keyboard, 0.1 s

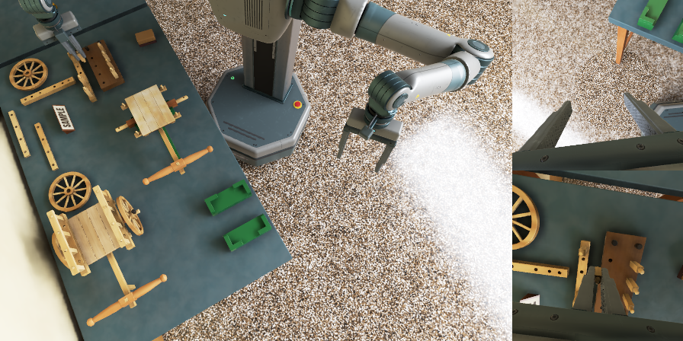R -657 1056 795, 1 100 1, 88 -1 48, 12. L 292 916 330, -2 95 -30, -90 11 41, 100. Base. Camera 1136, 0 95 31, 100 0 0

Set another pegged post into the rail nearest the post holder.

R> a3 f2 s5 x12
